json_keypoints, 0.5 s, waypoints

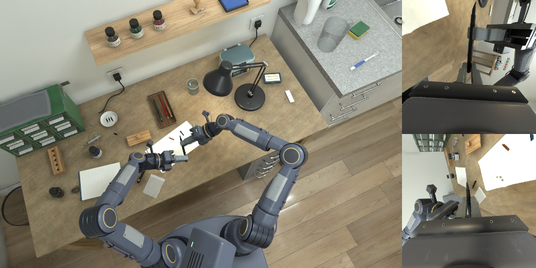R 509 -7 167, -2 86 -50, 0 -50 -86, 9. L 436 7 167, 1 -86 -50, 0 -50 86, 10. Base. Camera 27 13 1416, 37 -8 -92, -25 -97 -2
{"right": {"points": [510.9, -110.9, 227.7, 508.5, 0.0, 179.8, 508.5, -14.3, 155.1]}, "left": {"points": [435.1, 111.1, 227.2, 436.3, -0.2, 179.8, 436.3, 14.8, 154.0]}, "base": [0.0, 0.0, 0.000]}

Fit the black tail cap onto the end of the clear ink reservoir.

{"right": {"points": [511.6, -111.5, 227.8, 509.4, -2.7, 176.1, 509.4, -12.8, 158.8]}, "left": {"points": [437.5, 110.7, 226.9, 437.9, -4.1, 185.6, 438.0, 17.9, 147.7]}, "base": [0.0, -0.1, 0.000]}
